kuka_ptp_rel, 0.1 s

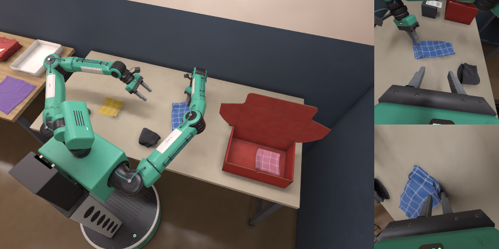R joints 99 12 -110 44 125 -103 -50, 708 -136 848, -43 8 -90, 89 -15 -43, 22. L joints 107 45 -91 116 110 -50 -5, 531 36 994, 17 -68 -71, -97 -26 2, 60. Torso joints 463. Base. Camera -82 -613 2019, 46 28 -84, 53 -85 1

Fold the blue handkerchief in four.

R: PTP_REL {A1 -0.30, A2 -1.03, A3 0.14, A4 -2.60, A5 -0.59, A6 -0.52, A7 -1.33}
